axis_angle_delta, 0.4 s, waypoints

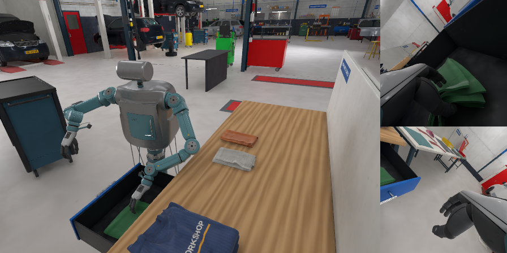R 493 -256 933, 0 0 -100, 100 0 0, 36, tips 15 21 125, 21 72 125, 4 73 125. L 511 147 658, 20 -3 -98, -97 15 -20, 57, tips 15 -11 124, 21 -82 125, 4 -83 126. Base. Camera 1238 748 1623, -84 -30 -45, -33 94 -3

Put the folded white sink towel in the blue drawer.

right position: 0.0 0.0 0.0; gripper: 3.7; thumb: 0.0 -0.1 0.0
left position: -0.2 0.0 0.0; rotation: -0.49 -0.87 0.04 0.4; gripper: 5.7; thumb: 0.0 0.0 0.0; index: 0.0 -0.1 0.1; middle: 0.0 0.0 -0.1
base: 0.0 0.0 0.0
